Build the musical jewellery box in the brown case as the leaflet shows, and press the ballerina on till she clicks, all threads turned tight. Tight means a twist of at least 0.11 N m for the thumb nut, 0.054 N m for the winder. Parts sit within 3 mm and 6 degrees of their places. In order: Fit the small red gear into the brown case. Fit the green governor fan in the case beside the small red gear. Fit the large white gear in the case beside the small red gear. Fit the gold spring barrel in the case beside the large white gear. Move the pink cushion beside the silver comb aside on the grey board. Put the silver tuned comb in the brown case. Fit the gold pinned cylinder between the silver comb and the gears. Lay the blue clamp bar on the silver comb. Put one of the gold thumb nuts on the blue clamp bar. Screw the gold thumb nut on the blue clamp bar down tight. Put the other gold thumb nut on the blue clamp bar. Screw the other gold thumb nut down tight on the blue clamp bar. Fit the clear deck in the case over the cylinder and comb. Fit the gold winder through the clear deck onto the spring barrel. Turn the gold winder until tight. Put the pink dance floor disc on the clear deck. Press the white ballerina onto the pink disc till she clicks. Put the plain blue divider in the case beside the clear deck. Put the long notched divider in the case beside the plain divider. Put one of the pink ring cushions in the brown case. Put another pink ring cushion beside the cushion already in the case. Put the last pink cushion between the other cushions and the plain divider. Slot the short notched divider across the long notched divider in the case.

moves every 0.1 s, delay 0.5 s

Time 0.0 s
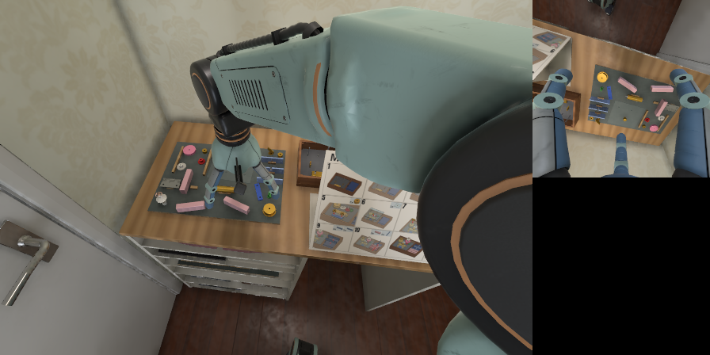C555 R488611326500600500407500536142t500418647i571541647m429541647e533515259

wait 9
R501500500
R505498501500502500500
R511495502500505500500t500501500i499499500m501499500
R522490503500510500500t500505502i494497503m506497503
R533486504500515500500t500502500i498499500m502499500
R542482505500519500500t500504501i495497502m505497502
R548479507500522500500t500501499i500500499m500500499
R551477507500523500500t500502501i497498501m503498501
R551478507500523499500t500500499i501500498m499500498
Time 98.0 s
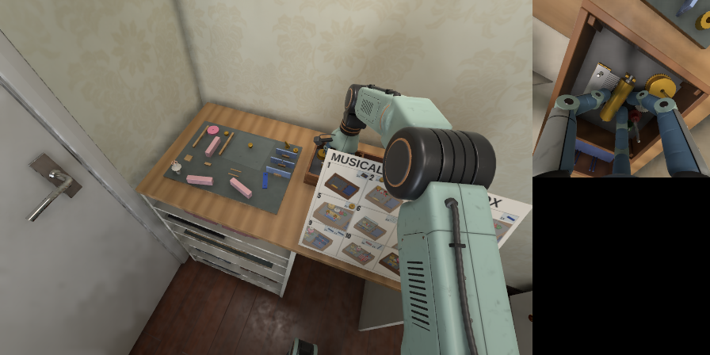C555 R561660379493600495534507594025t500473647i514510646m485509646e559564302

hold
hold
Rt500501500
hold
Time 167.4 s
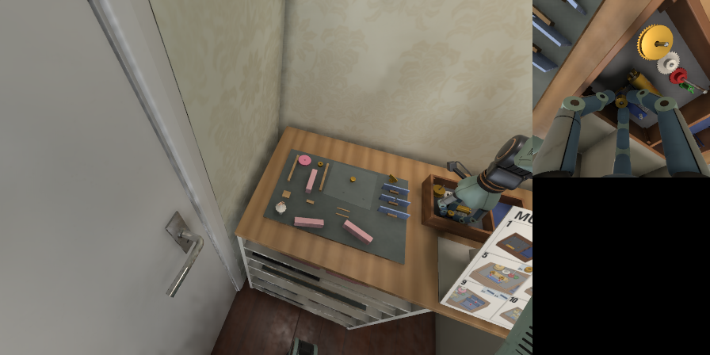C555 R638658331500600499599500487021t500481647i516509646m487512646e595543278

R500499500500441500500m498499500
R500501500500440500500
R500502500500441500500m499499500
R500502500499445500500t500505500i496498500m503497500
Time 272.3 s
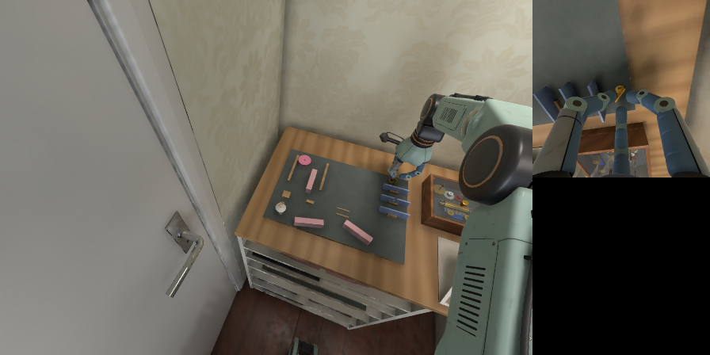C555 R610660367500600499588500548018t500483647i515508647m486508646e581559295

hold
Rt500506500i495498500m504498500
Rt500506500i495497500m504497500
Rt500501500i495497500m504497500
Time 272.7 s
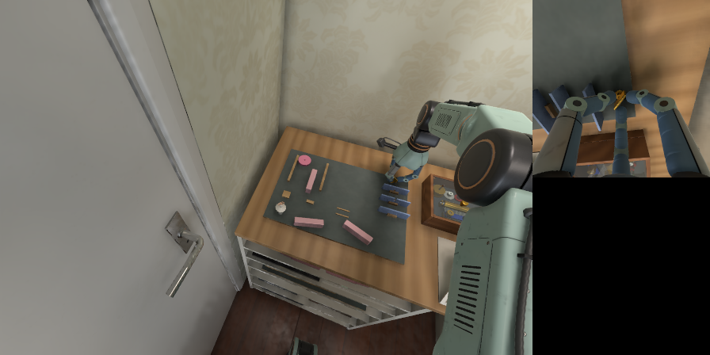C555 R610663367500600500587500549018t500483647i515508647m486508646e582560296

Ri495497500m500499500
Rt500500499i494496499m499500499
Rt500505498i497497498m504497498
Rt500509496i494496495m509495495
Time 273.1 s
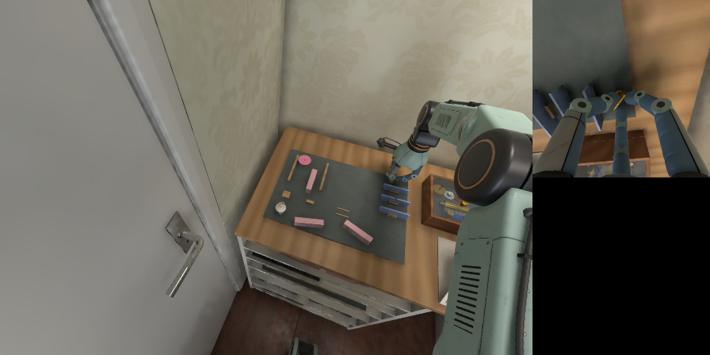C555 R610663367500600500587500549009t500488647i511507647m489507647e582560296

Rt500512494i491494493m512492493
Rt500512494i490493493
Rt500511495i491492494m508492495
hold
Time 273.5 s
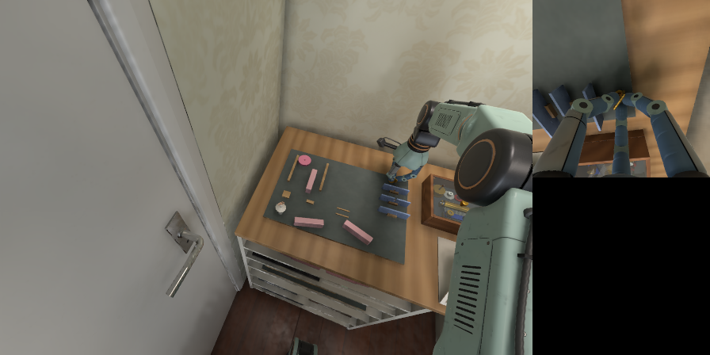C555 R610663367500600500587500549006t500488648i507505648m490506647e582560296

hold
R500494500
R501486500
R505473498500499500500
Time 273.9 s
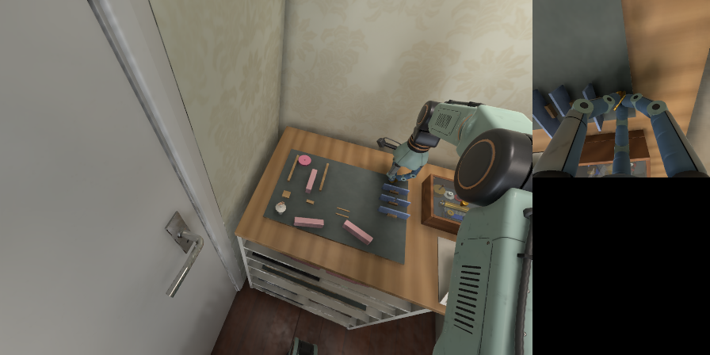C555 R610663367500600500587500549002t500490647i506505646m493505645e582560296

R512465494500498500500
R527465488500496500500
R540472483500494500500
R547482481500493501500
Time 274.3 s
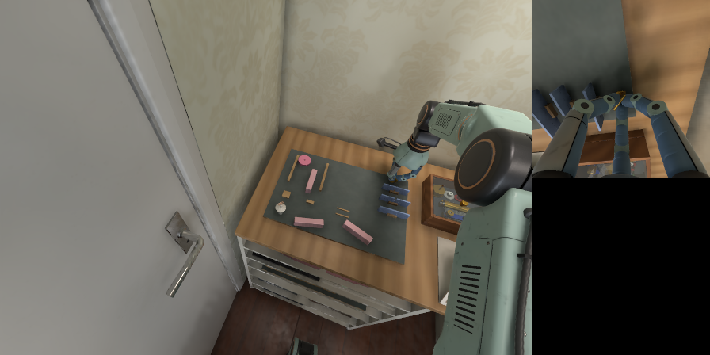C555 R610662367500600500587500549002t500490647i506505646m493505646e581559295

R546492481499493501500i492491494m507492495
R539498483499495500500
R530500487500496499500
R521500491500497499500
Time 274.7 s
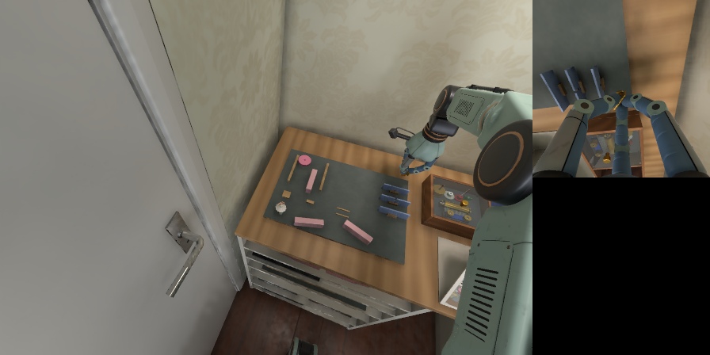C555 R616650364501600500586500552002t500490647i506505646m493505646e584553291

R513500494500498500500
R505501498
hold
hold
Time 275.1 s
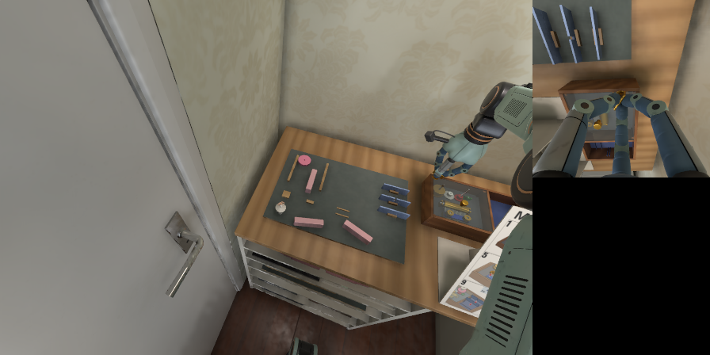C555 R636645356499600500580501560002t500490647i506505646m493505646e593553286

R500499500
hold
hold
R500504500
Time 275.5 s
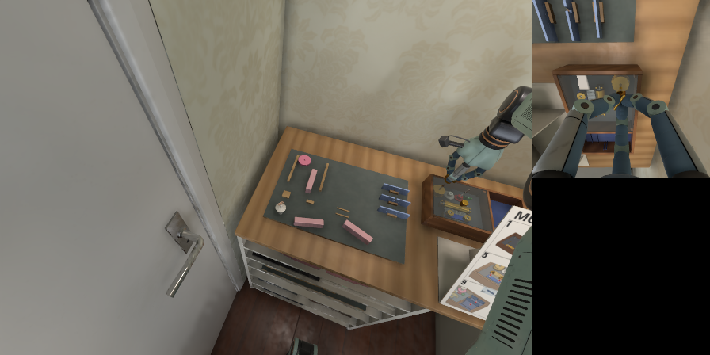C555 R641645354499600500578501562002t500490647i506505646m493505646e595554286

R500508500499501500500t500512494i493491494m506491495
R501509500
R501508501
Rt500511495i490493494m510493494
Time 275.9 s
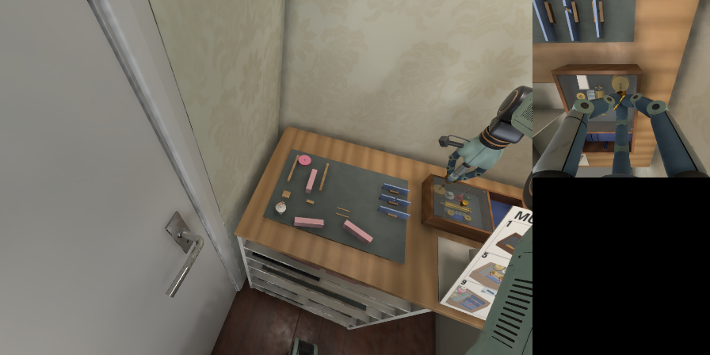C555 R641645354500600500578500562002t500490647i506505646m493505646e595554286

hold
hold
hold
R500501500
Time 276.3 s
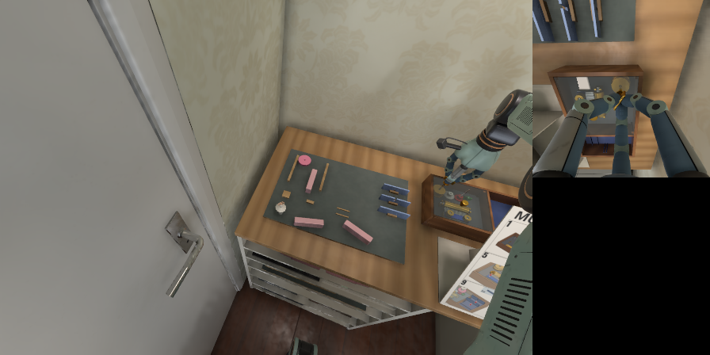C555 R641647354500600499579501561002t500490647i506505646m493505646e596555286

R500502500
R500502500
R500502500
R500502500
R500502500
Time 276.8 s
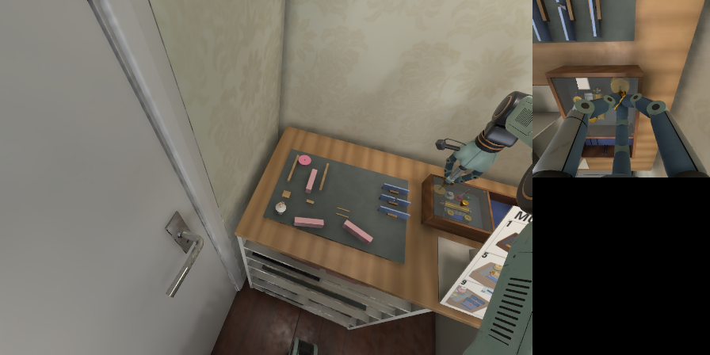C555 R641648354500600499579501561002t500490647i506505646m494505646e596556287

R500503500
hold
R500503500
R500503500
